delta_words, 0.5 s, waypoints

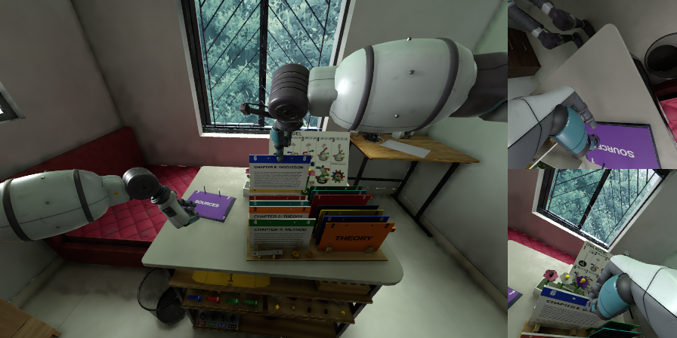R 90 262 510, 2 99 10, 29 -10 95, 0, tips 21 50 153, 25 68 155, 9 55 79. L -246 512 501, 25 57 78, -42 -66 62, 5, tips 21 -40 153, 27 -76 155, 9 -55 86. Base. Head 0 32. Camera 572, 0 53 85, 100 0 0

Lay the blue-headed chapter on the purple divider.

R left 28 up 39 away 10 tipnear 10 cw 18 tipleft 10t502515495i503487494m500500500 L right 9 up 62 away 5 tipaway 9 cw 10 tipright 4 open 2t501502500i497499499m500501506 E500501
